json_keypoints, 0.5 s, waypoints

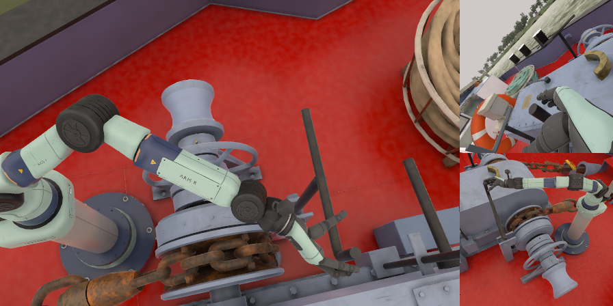R 835 -328 1070, 98 -4 -21, -8 -98 -16, 96, tips 15 -13 123, 21 106 124, 4 106 125, -13 107 122, -28 101 104. Camera 562 -376 1865, 7 36 -93, 98 -20 0
{"arm": {"points": [718.4, -322.7, 1095.2, 839.9, -270.5, 1078.7, 831.0, -384.7, 1060.3], "thumb": [15.0, -12.6, 122.8], "index": [21.1, 106.1, 124.0], "middle": [4.1, 106.4, 125.3], "ring": [-12.9, 106.5, 121.7], "little": [-27.7, 101.5, 103.8]}}

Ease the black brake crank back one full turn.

{"arm": {"points": [698.5, -256.1, 1086.0, 823.1, -214.9, 1062.7, 800.6, -325.5, 1036.0], "thumb": [14.8, -12.6, 123.1], "index": [21.0, 105.3, 124.5], "middle": [4.2, 106.4, 125.4], "ring": [-12.8, 106.5, 121.8], "little": [-27.9, 103.3, 102.6]}}
